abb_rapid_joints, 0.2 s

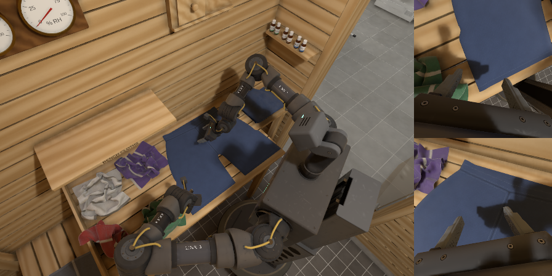R joints 101 22 -124 118 -48 -41 -19, 560 -132 93, 59 16 -79, 28 -96 1, 81. L joints 101 45 -118 138 -52 -18 -62, 402 202 99, 17 -30 -94, -84 -54 2, 81. Torso joints 720. Base. Camera 161 459 1189, 28 -45 -85, -83 -56 2
T_ROB_R: MoveAbsJ [101.1,22.0,-124.5,118.0,-47.7,-40.5,-19.0], vmax, fine, tool0;
T_ROB_R: g_MoveTo 81.0;
T_ROB_L: MoveAbsJ [101.4,44.8,-117.5,137.5,-52.1,-17.7,-61.8], vmax, fine, tool0;
T_ROB_L: g_MoveTo 81.0;
Set_torso [720.0];
Set_base [0.0,0.0,0.0];

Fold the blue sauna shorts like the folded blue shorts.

T_ROB_R: MoveAbsJ [98.2,16.7,-124.2,111.3,-50.5,-44.6,-12.4], vmax, fine, tool0;
T_ROB_R: g_MoveTo 78.0;
T_ROB_L: MoveAbsJ [97.9,49.4,-116.1,135.5,-47.8,-15.6,-77.6], vmax, fine, tool0;
T_ROB_L: g_MoveTo 78.0;
